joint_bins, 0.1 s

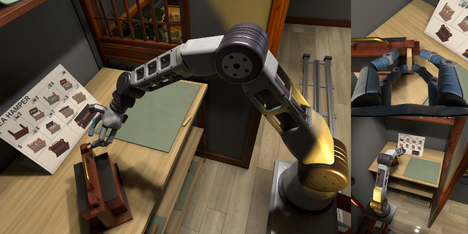R joints 1 34 89 57 38 5, 1034 118 202, 49 51 -71, 70 -71 -3, 43, tips 19 -30 146, 18 29 147, -18 12 147, -18 -12 147. Torso joints 338. Base. Camera 514 485 856, 31 -61 -72, -93 -36 -10

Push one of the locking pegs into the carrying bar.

126 130 124 126 128 132 86 128 128 128 128 128 128 128 128 128 128 128 128 128 128 128 128
